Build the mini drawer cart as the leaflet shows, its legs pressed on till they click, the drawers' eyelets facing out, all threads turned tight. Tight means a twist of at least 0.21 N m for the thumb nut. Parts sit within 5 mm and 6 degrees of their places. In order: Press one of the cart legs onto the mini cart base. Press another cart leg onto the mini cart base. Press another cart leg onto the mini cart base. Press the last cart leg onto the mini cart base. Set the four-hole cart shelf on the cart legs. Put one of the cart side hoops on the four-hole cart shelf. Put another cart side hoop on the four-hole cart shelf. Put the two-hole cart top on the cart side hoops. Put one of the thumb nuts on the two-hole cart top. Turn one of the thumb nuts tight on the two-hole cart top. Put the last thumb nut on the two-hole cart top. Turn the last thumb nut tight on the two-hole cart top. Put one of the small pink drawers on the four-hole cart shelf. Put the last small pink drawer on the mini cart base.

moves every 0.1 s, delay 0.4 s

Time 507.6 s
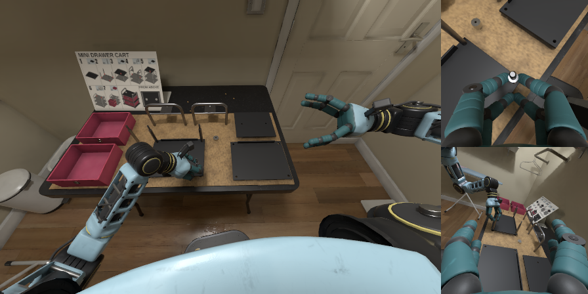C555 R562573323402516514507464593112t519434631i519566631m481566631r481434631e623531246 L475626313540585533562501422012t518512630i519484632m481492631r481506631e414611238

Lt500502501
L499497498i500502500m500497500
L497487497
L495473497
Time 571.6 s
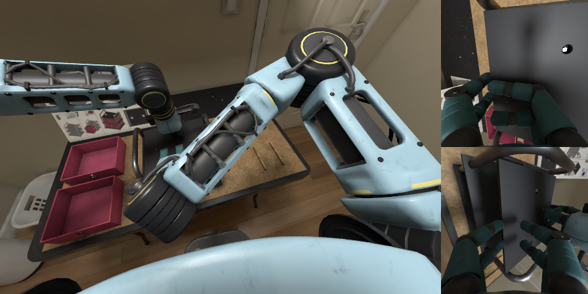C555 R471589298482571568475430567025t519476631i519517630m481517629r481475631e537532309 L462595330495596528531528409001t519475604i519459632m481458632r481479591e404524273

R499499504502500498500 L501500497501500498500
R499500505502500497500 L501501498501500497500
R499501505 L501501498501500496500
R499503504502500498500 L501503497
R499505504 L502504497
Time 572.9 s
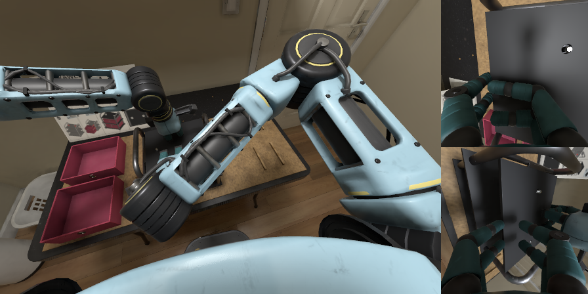C555 R471591299484571568472431566022t519477631i519515629m481515629r481476631e535532309 L461597331499596529532528410000t519475604i519459632m481458632r481479591e401525273

R500493503t500506499i500497499m500497499r500511498 L502493496
hold
hold
Rr500510498
hold
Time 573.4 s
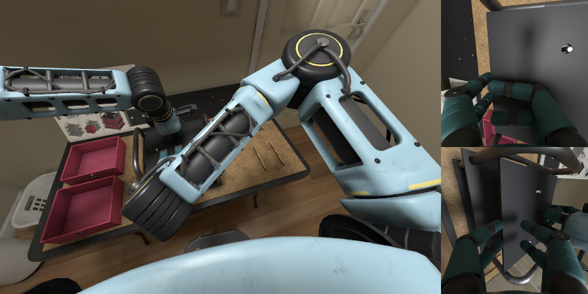C555 R471591299484571568472431566026t519475631i519517630m481517630r481474631e536532309 L462597331499596529532528410000t519475604i519459632m481458632r481479591e401525273

hold
R499500502502501499500e498494498 L502499496501501498500
R499501502502501498500e494491495 L503500495501501497500
R499504501502501497500e493489494 L503503495
R499505502e494490494 L503505495501500498500
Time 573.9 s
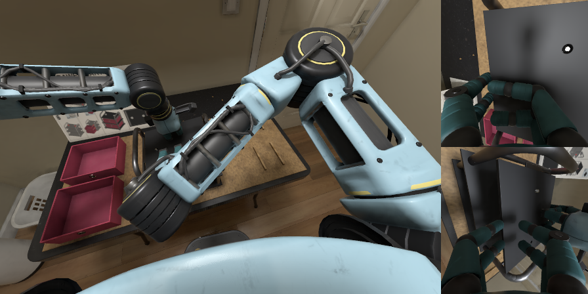C555 R471589298485571568472431566021t519476631i519514629m481514629r481476631e536531309 L462596331499596529532528410000t519475604i519459632m481458632r481479591e401525272

R500505503502500499500r500509498 L502505496
R501503503t500504499i500501500m500501500r500508498 L502503496
Rt500503500i500502501m500502501r500507499
Rt500502500r500506499
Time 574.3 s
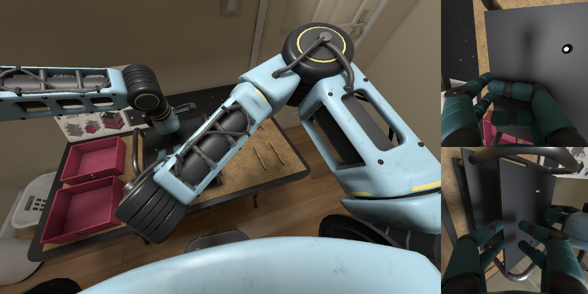C555 R471590298487571569471431566020t519477631i519514629m481514629r481476631e534529307 L462596331502595530532528410000t519475604i519459632m481458632r481479591e400526272

Rr500507499
hold
R500499503i500501500m500501500r500507498 L502499496
R500496503 L502496496
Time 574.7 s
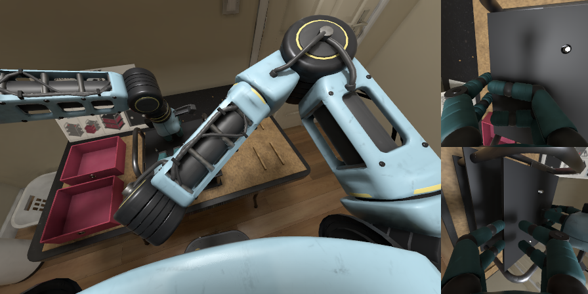C555 R471591298487571569470431566021t519478630i519515629m481514629r481476631e533528306 L462597331502595530533528410001t519475604i519459632m481458632r481479591e400526272

R500493503t500502500i500501500m500502500r500506498 L502492496
R501493503t500503500i500499500m500499500r500508498
Rt500505499i500497499m500497499r500511497
Rr500511498 L502497496
Rr500510498
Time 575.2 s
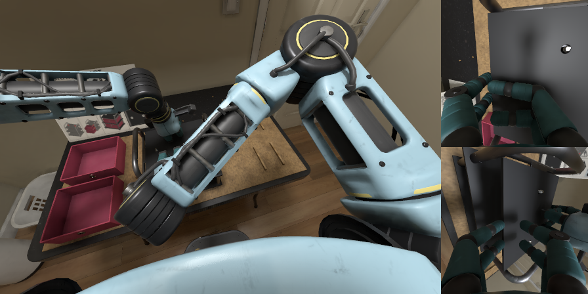C555 R471591298487571569470431566023t519477631i519516629m481516629r481476631e533527306 L462597331502595530533528410001t519475604i519459632m481458632r481479591e400526271

Rm500499500
hold
hold
R500500503502500499500i500501500m500501500r500508498 L502500497500500499500
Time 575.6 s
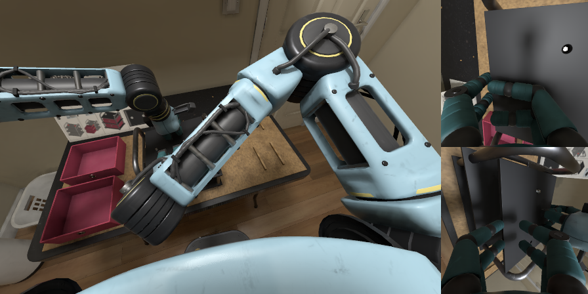C555 R471589298487571569470431566021t519477631i519514629m481514629r481477630e534527306 L462596331502595530533528410001t519475604i519458632m481458632r481479591e400526271

R500502504r500507499 L502502497501500498500
R500505504502500499500t500503500i500502501m500502501r500506499 L502505498
R500506504i500502501 L502506497
R500505504t500504499i500501500m500501500r500508498 L502505497
hold
Rt500503500r500508498
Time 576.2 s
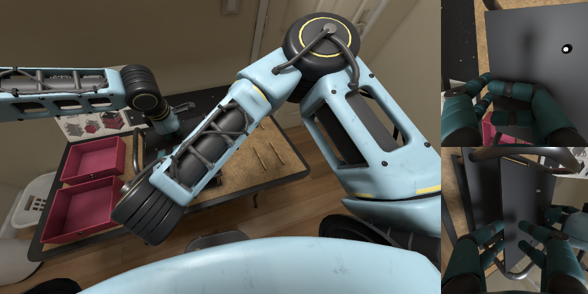C555 R471590298488571569469431565020t519477630i519514629m481514629r481477630e533527306 L462596331503595531533528410001t519475604i519459632m481458632r481479591e399526271

Rt500504500i500498500m500498500r500510498
hold
hold
R500499504 L502498497
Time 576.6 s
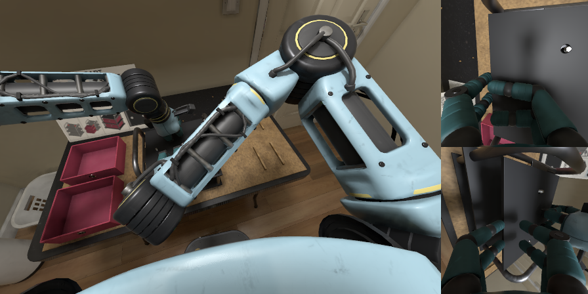C555 R471591298488571570469431565021t519478630i519515629m481515629r481476631e533528306 L462598331504595531534528410000t519475604i519459632m481458632r481479591e399527271

R500497504r500509498 L502496497e500496498
Rt500502500i500502500m500502500r500507498 Le500496498
Rt500501500i500504501m500504501r500506499
Ri500505501m500505501r500504499
Rt500501500
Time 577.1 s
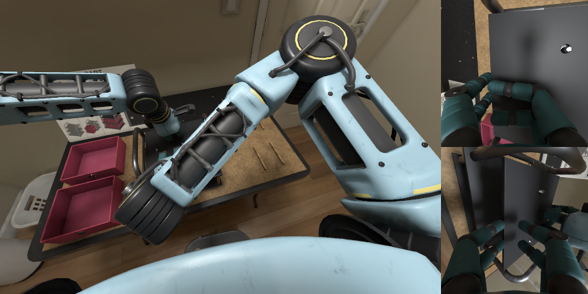C555 R471591298488571569469431565019t519478630i519513629m481513629r481476631e533528307 L462597331504595531534528410000t519475604i519459632m481458632r481479591e399527271

Rt500504500i500499500m500499500r500510498
Rt500506499i500496499m500496499r500512497
hold
hold
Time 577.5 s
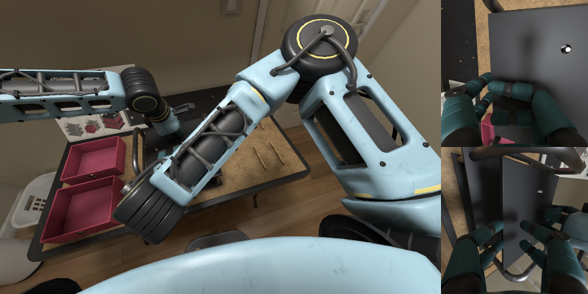C555 R471590299488571570469431565026t519475631i519517630m481517630r481474631e533527306 L462597331504595531534528410000t519475604i519459632m481458632r481479591e399526271

R501500504501500501500 L502500497499500501500
R501501504500500502500 L502501497
L502502497499500502500
R501502504500501503500 L502502497499501502500
Rr500509498 L502502496499501502500
